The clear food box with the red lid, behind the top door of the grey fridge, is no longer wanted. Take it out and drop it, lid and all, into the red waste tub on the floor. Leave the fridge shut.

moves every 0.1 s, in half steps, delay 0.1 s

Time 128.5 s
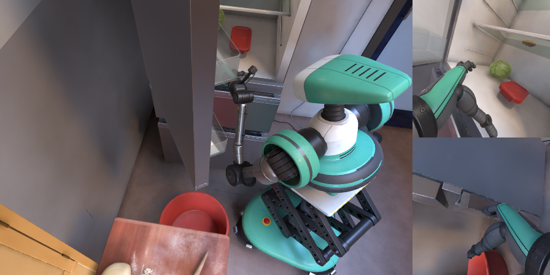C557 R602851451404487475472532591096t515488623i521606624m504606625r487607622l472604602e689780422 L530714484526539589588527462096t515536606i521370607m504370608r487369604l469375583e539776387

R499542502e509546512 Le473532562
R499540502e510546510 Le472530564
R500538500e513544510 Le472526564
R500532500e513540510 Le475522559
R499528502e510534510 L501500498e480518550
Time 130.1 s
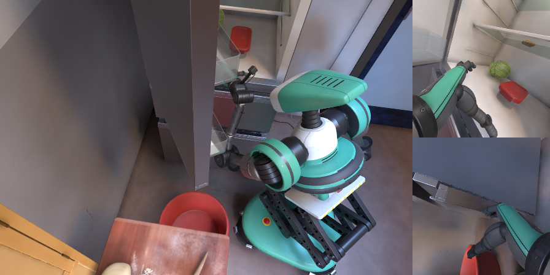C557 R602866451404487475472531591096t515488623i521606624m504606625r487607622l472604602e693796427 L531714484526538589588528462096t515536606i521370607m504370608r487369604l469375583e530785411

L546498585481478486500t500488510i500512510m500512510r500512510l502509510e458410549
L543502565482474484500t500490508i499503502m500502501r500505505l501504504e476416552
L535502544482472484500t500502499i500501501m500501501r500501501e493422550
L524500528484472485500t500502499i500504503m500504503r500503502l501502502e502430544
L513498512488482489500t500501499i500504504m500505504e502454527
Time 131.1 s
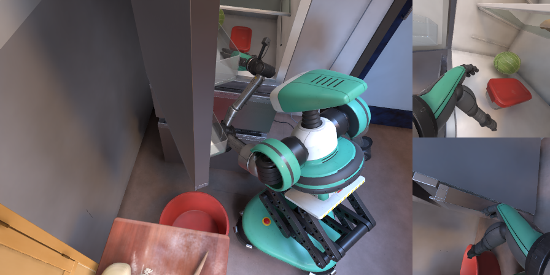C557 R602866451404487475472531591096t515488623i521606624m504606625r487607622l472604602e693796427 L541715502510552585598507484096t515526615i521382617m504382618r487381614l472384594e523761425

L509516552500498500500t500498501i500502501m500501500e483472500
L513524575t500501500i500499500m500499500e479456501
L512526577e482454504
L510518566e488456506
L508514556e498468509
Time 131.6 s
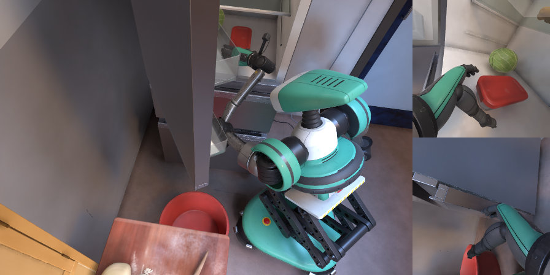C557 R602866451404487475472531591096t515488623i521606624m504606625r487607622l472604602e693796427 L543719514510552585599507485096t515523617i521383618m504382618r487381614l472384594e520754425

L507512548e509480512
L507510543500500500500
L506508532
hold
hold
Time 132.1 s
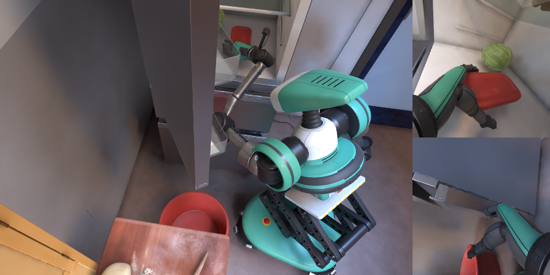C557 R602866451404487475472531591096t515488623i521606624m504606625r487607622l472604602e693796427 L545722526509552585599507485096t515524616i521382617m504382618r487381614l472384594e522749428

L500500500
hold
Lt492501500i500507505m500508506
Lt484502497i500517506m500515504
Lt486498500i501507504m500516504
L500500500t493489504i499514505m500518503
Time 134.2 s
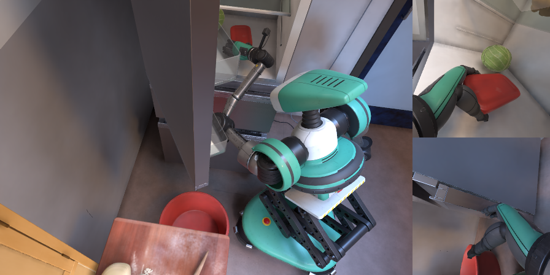C557 R602866451404487475472531591096t515488623i521606624m504606625r487607622l472604602e693796427 L544719524510549587599507485090t500508621i520397624m504408626r487381614l472384594e520750427

L498480483508500499500e483490490
L498486489506500499500e488490493
hold
hold
hold
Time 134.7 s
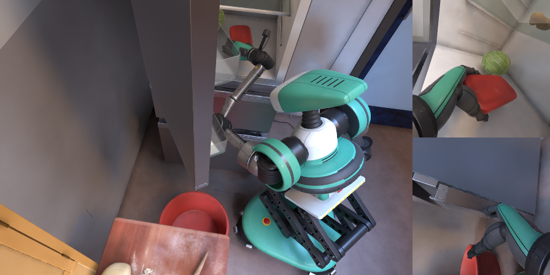C557 R602866451404487475472531591096t515488623i521606624m504606625r487607622l472604602e693796427 L544716521510545589599507485090t500508621i520397624m504408626r487381614l472384594e518748426

hold
L501498498
hold
hold
hold
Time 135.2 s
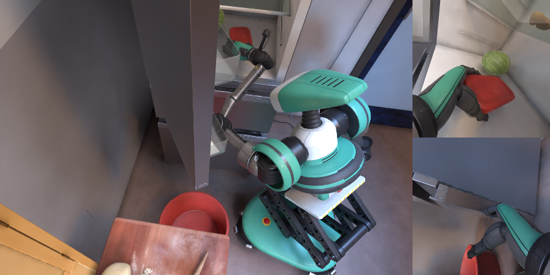C557 R602866451404487475472531591096t515488623i521606624m504606625r487607622l472604602e693796427 L544716521510545589599507485090t500508621i520397625m504408626r487381614l472384594e518748426

hold
L492476484516500502500
L483454470529500505500
L481442456538496506500
L485446451537490508500m501500499e475506473
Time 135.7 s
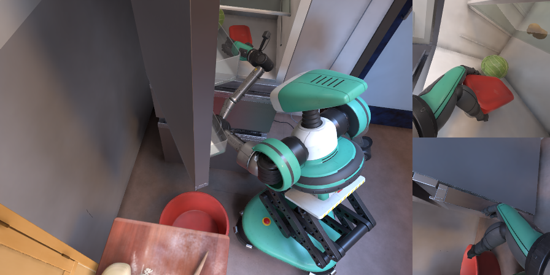C557 R602866451404487475472531591096t515488623i521606624m504606625r487607622l472604602e693796427 L542710518509534594599511487090t500508621i520397625m504408626r487381614l472384594e515750422

L490458447534486508500m501501499e480504477
L489468444531480509500e483504480
L489484444527478511500e486510482
L489494444524476511500e486510482
L489506444520476510500e488510483
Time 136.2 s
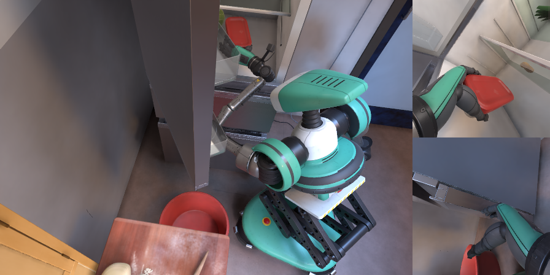C557 R602866451404487475472531591096t515488623i521606624m504606625r487607622l472604602e693796427 L539701506495509599598519503090t500508621i520397625m504408625r487381614l472384594e511751418

L491510443517476510500e489508484
L492514444517474510500
L494518445516472509500e500522493
L495524444514472508500e511540496
L497528445513472510500e518554493
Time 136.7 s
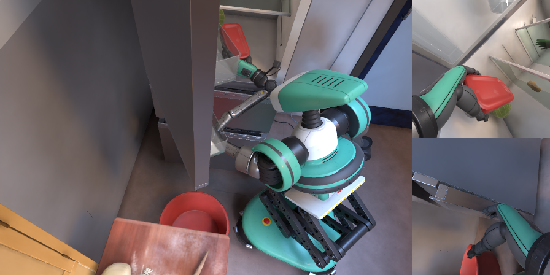C557 R602866451404487475472531591096t515488623i521606624m504606625r487607622l472604602e693796427 L536703491474492596593526527090t500508621i520397625m504408625r487381614l472384594e509754414

L496532442511472508500e522562491
L496536442510472507500e524564488
L498540440509472504500e528566486
L498540440508472503500e530564483
L499540442506470502500e534564478
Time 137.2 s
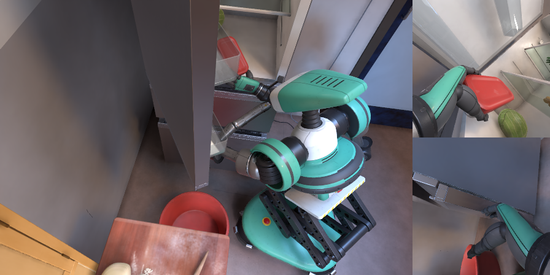C557 R602866451404487475472531591096t515488623i521606624m504606625r487607622l472604602e693796427 L534711475452481585581528552090t500508621i520397625m504408625r487381614l472384594e515772411

L498542440503470500500e539564475
L499542442501472498500e542564471
L499544444498472499500e543564467
L499550449497474498500e543562463
L499556452497476498500e542558454
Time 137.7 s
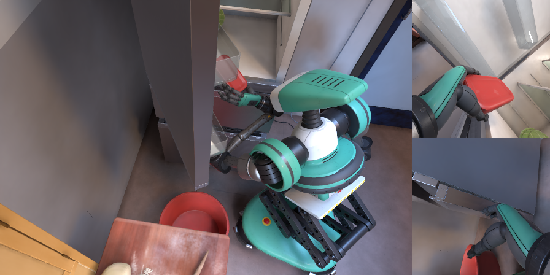C557 R602866451404487475472531591096t515488623i521606624m504606625r487607622l472604602e693796427 L533722460433480571566527570090t500508621i520397625m504408625r487381614l472384594e525787403

L499566454496480495500e542556444
L498574456493482492500e545554434
L496584459490484490500e558558421
L493590462490484490500e573558410
L489592462488484486500e585552404
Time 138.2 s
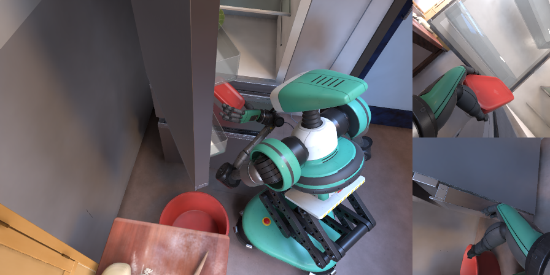C557 R602866451404487475472531591096t515488623i521606624m504606625r487607622l472604602e693796427 L531740448422487561556528578090t500508621i520397625m504408625r487381614l472384594e538802385

L483590460488484483500e590538405
L479588459487484480500e594526408
L473588459487482478500e594514416
L469588461485482476500e569504432
L466588462485484474500e535496447
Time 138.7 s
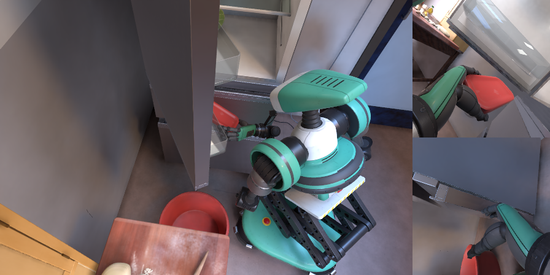C557 R602866451404487475472531591096t515488623i521606624m504606625r487607622l472604602e693796427 L526763438413507550549528582090t500508621i520397625m504408625r487381614l472384594e559807363

L464590465486486472500
L463590467486488472500
L463590467486488472500e527494461
L464590468488490473500
L466592469488490473500e534492468
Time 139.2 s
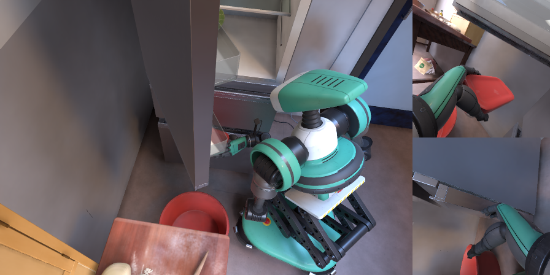C557 R602866451404487475472531591096t515488623i521606624m504606625r487607622l472604602e693796427 L516787429413532538547527584090t500508621i520398625m504408625r487381614l472384594e564806352

L465592471488492473500e526492472
L464592468489492474500
L465590466491494476500
L467590465491494476500
L469588464490494477500
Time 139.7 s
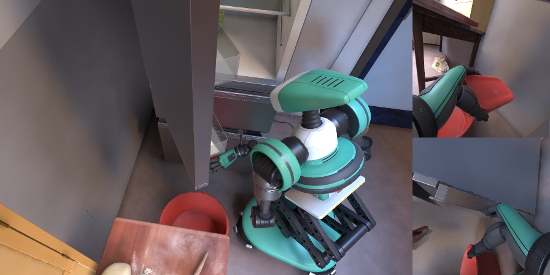C557 R602866451404487475472531591096t515488623i521606624m504606625r487607622l472604602e693796427 L507811421420553529547525585090t500508621i520398625m504408625r487381614l472384594e568804345

L469588461491494478500e499492482
L470588460493494480500e496494482
L469586459493494480500e496494485
L471586458492496481500e497496488
L473586457493496482500e496494489
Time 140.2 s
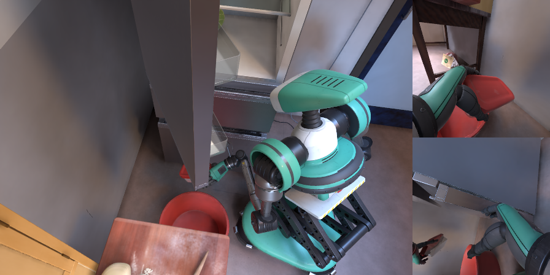C557 R602867451404487475472531591096t515488623i521606624m504606625r487607622l472604602e693796427 L500832412429567521547522585090t500508621i520398625m504408625r487381614l472384594e568802342

L475588453495494484500e494496491
L475586453496494485500
L477588450496494485500
L485586446496494485500
L494584445496494485500
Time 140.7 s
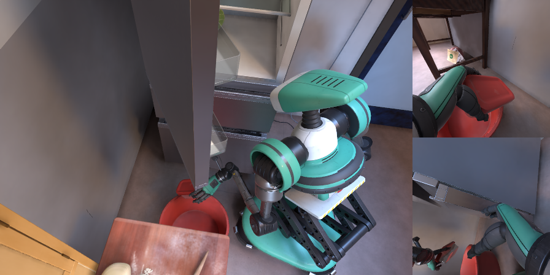C557 R602866451404487475472531591096t515488623i521606624m504606625r487607622l472604602e693796427 L493858399439578515546519587090t501508621i520398625m504408625r487381614l472384594e567801339

L503580442496492485500
L509578442496492485500e498498496
L511576443497492488500e497500498
L507574448497492488500e495502504
L505572454498492489500e496504509
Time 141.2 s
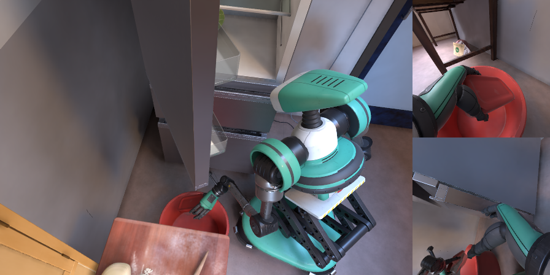C557 R602866451404487475472531591096t515488623i521606624m504606625r487607622l472604602e693796427 L494878384448585509542516589090t501508621i520398625m504408625r487381614l472384594e566801339

L503572457501492488500e490506513
L497574460503496490500
L491574463503498490500
L492572464503498492500
L497570465503498492500
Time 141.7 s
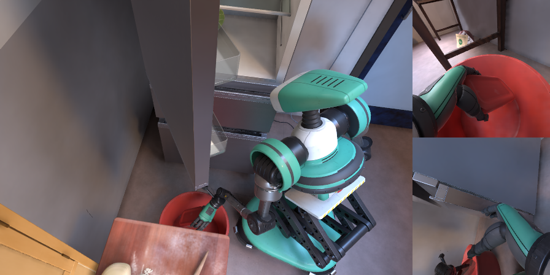C557 R602866451404487475472531591096t515488623i521606624m504606625r487607622l472604602e693796427 L494898374456589508540512591090t501508621i520398625m504408625r487381614l472384594e563803343

L504566468503498492500
L506556472502496494500
L506534485
hold
hold
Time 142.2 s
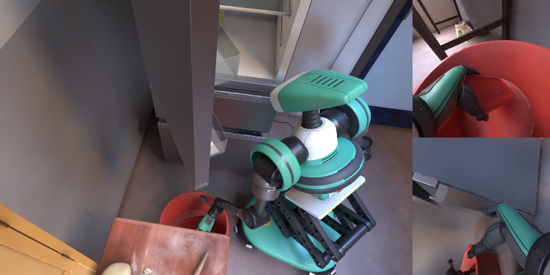C557 R602866451404487475472531591096t515488623i521606624m504606625r487607622l472604602e693796427 L494911368459591509538508592090t501508621i520398625m505408625r487381614l472384594e560805348

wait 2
L500500500t501495501i500505501
Lt500498500i500502500
L500500500t500501500i500499500m500499500
L500500500t500502500i500498500m500498500r500498499l500499499
Lt500503500m500497500r500497498l500498498
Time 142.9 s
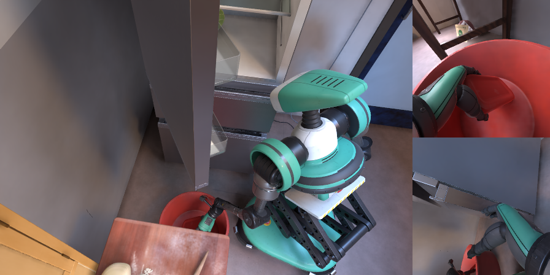C557 R602866451404487475472531591096t515488623i521606624m504606625r487607622l472604602e693796427 L495911368459591509538508592090t501508621i520397624m505408625r487381614l472384594e560805349

Lt500502500i500499500m500497500r500496497l500497497
Lt503503500i500497499m500492500r500494495l499494494
Lt510508499i500492496m500481498r500492493l498493492
Lt514514495i500485491m500478495r500492493l498495494
Lt510514493i500485490m500479491l499496495
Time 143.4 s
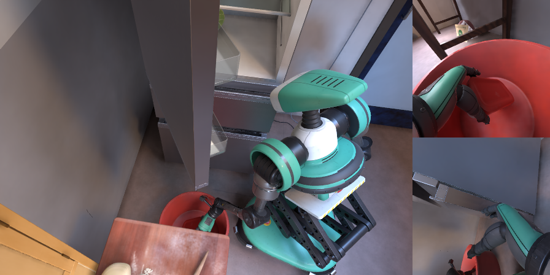C557 R602866451404487475472531591096t515488623i521606624m504606625r487607622l472604602e693796427 L494911368459591509538508592096t504514621i520391623m504398625r487374609l471380589e560805349

Lt502514491i501484487m500484489
Lt501511491m500488489
Lt502507493m500491491l499497496
Lt503504495
hold
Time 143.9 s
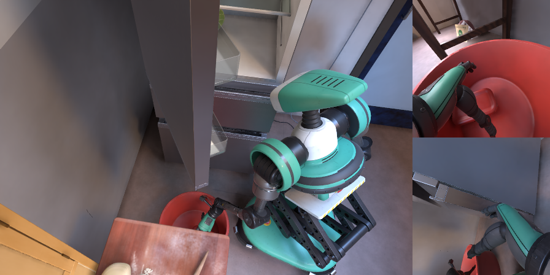C557 R602866451404487475472531591096t515488623i521606624m504606625r487607622l472604602e693796427 L495911368459591509538508592096t514535608i521371607m504371609r487369604l470377586e560805349

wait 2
L500500500
L500502500
hold
L502502501
L500502500
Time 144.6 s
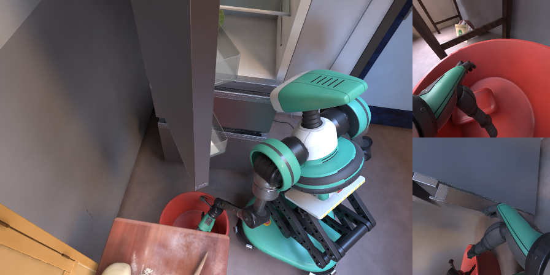C557 R602866451404487475472531591096t515488623i521606624m504606625r487607622l472604602e693796427 L495912368459591509538508592096t515536607i521370607m504370608r487369604l470377586e560805349

L500498500
L503478500
L506454499
L506444499e517482450
L508444499
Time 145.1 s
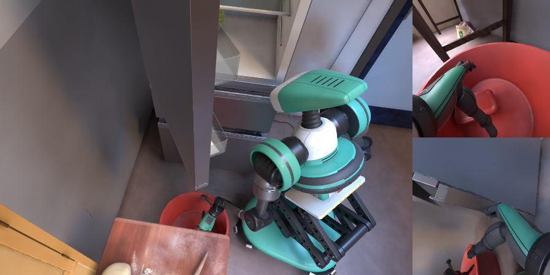C557 R602866451404487475472531591096t515488623i521606624m504606625r487607622l472604602e693796427 L495905368459591509538508592096t515536607i521370607m504370608r487369604l470377586e563803343

L516434499
L521418499
L526408499
L527408501e527466448
L527410501
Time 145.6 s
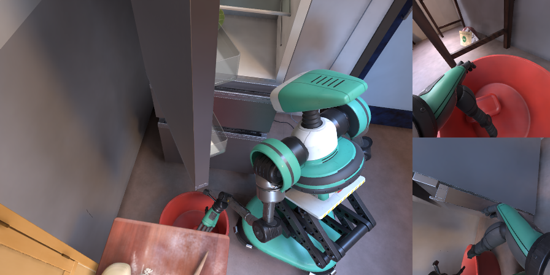C557 R602866451404487475472531591096t515488623i521606624m504606625r487607622l472604602e693796427 L501885368459591509538508592096t515536607i521370607m504370608r487369604l470377586e570796330

L524416501
L517444500
L507476500
hold
hold
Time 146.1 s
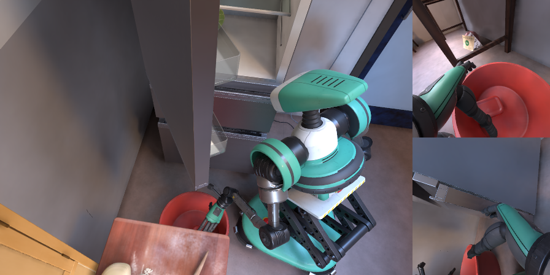C557 R602866451404487475472531591096t515488623i521606624m504606625r487607622l472604602e693796427 L505873368459591509538508592096t515536607i521370607m504370608r487369604l470377586e574792325

R499494502 L500494500
R498482503502500501500e501486506 L499482502502500501500e497486498
R499466504e498470506 L498466503e498472499
R499450504e496454505 L496452505502500501500e500458500
R500444500502500501500e502446501 L499444502e503452500
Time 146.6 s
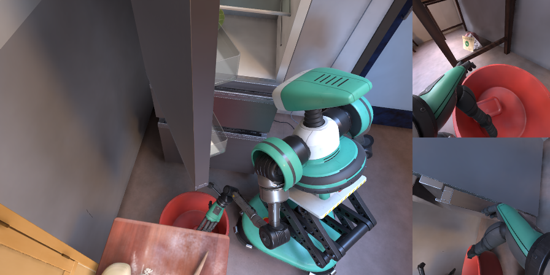C557 R601862452404486475472530591096t515488623i521606624m504606625r487607622l472604602e693793428 L504869369458590510538508592096t515536607i521370607m504370608r487369604l470377586e573789324

R499442502e503446500 L499442502500500500500e504452498
R500448500e500450497 L500448500e504454498
R500454500e495452496 L502454501e503456500
R500458497e492454497 L501458498e502456501
R500458500e492454497 L500458500e502456501
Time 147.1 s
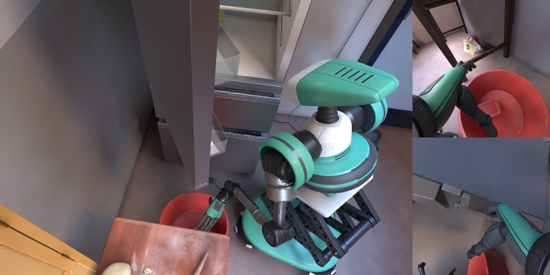C557 R601847452404486475472529591096t515488623i521606624m504606625r487607622l472604602e693778427 L504854369458590510538507592096t515536607i521370607m504370608r487369604l470377586e574775324

R501458498e495452496 L501458498e502456501
R501458498e492454497 L501458498e502456501
R501460498498500499500e491454496 L502460497e503456502
R501460498e491452496 L502460497e503454502
R502464497e486454495 L504464498498500499500e501456506
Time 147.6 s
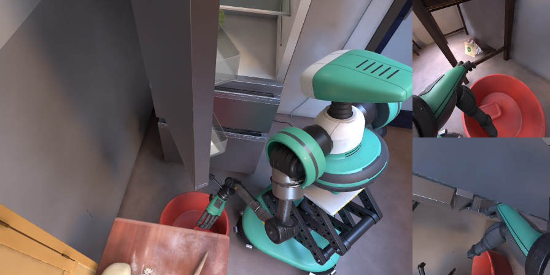C557 R601837452404486475472530591096t515488623i521606624m504606625r487607622l472604602e691766426 L504844369458590510538507592096t515536607i521370607m504370608r487369604l470377586e575764325

R502476497498500499500e478462496 L502476497e497460508
R502492494 L502490497
L502500497498500499500
R500504500 L501502498
hold
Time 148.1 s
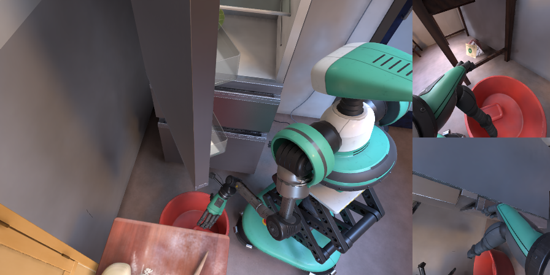C557 R602834451404486475472531591096t515488623i521606624m504606625r487607622l472604602e688761425 L505842368459591509538508592096t515536607i521370607m504370608r487369604l470377586e575759326

hold
hold
L485486506513500490500t500495505i500506505m500506505r501506505l502506506
L470476513524498481500t500489509i500512509m500511509r501512509l502511511
L458466516533496477500t500488509i500512510m500511510r500512510l501512511
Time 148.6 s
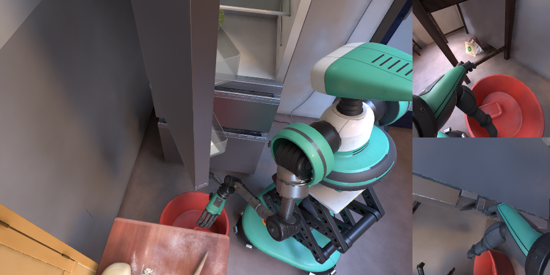C557 R602834451404486475472531591096t515488623i521606624m504606625r487607622l472604602e688761426 L502839369465592516538499593096t515532611i521375611m504375612r488374609l472383593e574758324

L458468516533496477500t500490507i500512509m500511509r500512509l500512509
L458464516531498479500t500494504i500512508m500512508r500511508l500505503
L460464513531498479500t500496502i500510506m500512507r500512507l500503502
L460462510533498480500t500497502i500507504m500506503r500506503e473488482
L458460509534498481500t500496502i500504502m500504502r500504502l499499500
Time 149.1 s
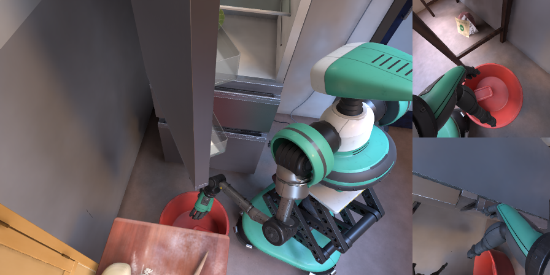C557 R602834451404486475472531591096t515488623i521606624m504606625r487607622l472604602e688761426 L493831374481590540532467589096t515520619i521391623m504392624r488392621l473396603e569756320

L460458507533498483500t500493504m500502501
L461454505533496483500t500499500i500504502
L459452504535496484500t500486503i500510503m500506501
L459448501536498485500t500497502i500499500m500501500
L460444500538498486500t500491503i500502501m500502501
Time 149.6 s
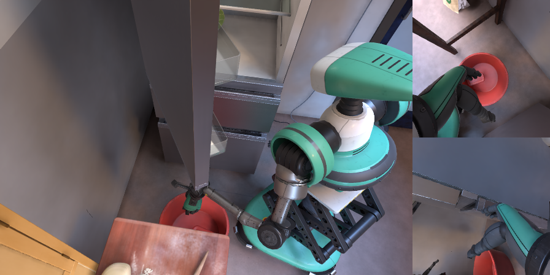C557 R602834451404486475472531591096t515488623i521606624m504606625r487607622l472604602e688761426 L483819376492576565523438575096t515509623i521400626m504396626r488393622l472395602e564754318

L460440500537498488500t500504500i500495498m500497500
L458436499538500489500t500502500e476492495
L458432499537500491500e475492496
L461428498537500491500e476494499
L463422499538500493500i500499500
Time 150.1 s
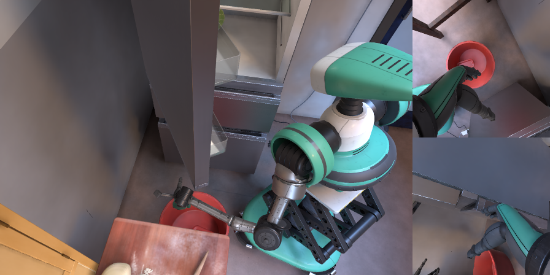C557 R602834451404486475472531591096t515488623i521606624m504606625r487607622l472604602e688761426 L473802377498552586515415551096t515512623i521395624m504394626r488393622l472395602e558752317

L462416501536502495500
L462410504536504495500
L464404505537506498500
L468400506536506499500
L470396507534506501500
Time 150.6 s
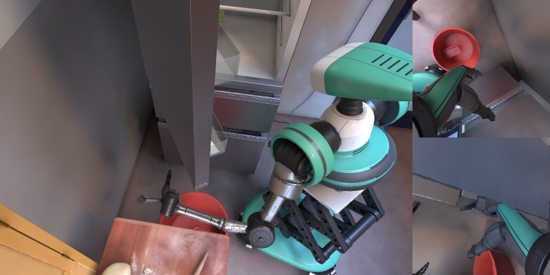C557 R602834451404486475472531591096t515488623i521606624m504606625r487607622l472604602e688761426 L464778378502522597513403522096t515512623i521394624m504393626r488393622l472395602e551752319

L473396509533508500500
L477396510532510501500
L482396511529510502500
L486396512528512503500
L488396513526512502500
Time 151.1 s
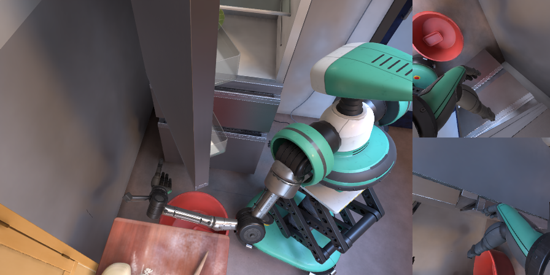C557 R602834451404486475472531591096t515488623i521606624m504606625r487607622l472604602e688761426 L459751381510497599515401495096t515512623i521394624m504393626r488393622l472395602e541749322

L493396512526514502500
L498396513523514503500
L502398511523514503500
L504400511520514503500
L510412510519514502500e473474492
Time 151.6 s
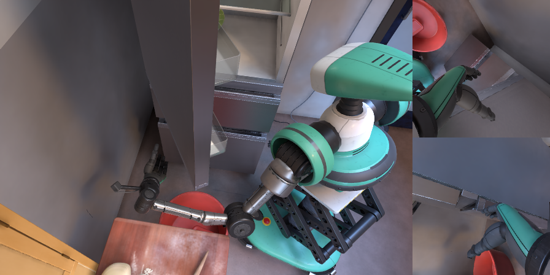C557 R602834451404486475472531591096t515488623i521606624m504606625r487607622l472604602e688761426 L459724384522478595515405474096t515512623i521394624m504393626r488393622l472395602e531745326

L514430511516514502500e482474484
L511460508
hold
hold
hold
L511480506504504501500
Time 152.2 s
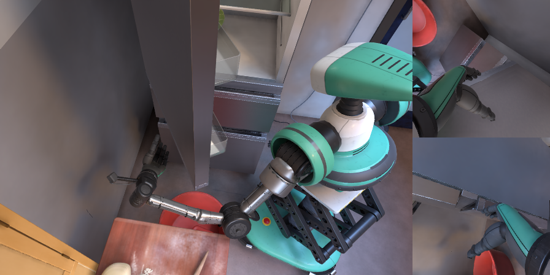C557 R602834451404486475472531591096t515488623i521606624m504606625r487607622l472604602e688761426 L462715385528471592514407467096t515512623i521394624m504393626r488393622l472395602e529741324

L524464511507508500500
L536468515
L541486516503504500500
L540496513504504498500
L539498512504506498500
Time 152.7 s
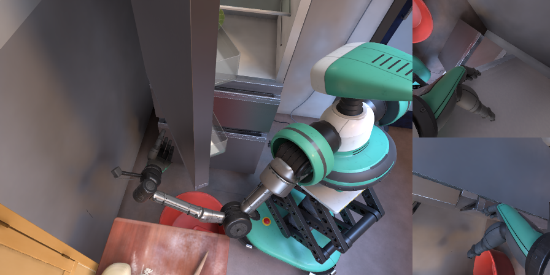C557 R602834451404486475472531591096t515488623i521606624m504606625r487607622l472604602e688761426 L469710388532468589512408463096t515512623i521394624m504393626r488393622l472395602e532744324

L540500513507508498500
L551500519508512496500
L565500524512518494500r497502500
L574502531513520492500r497502501
L581504539513522490500r496503501
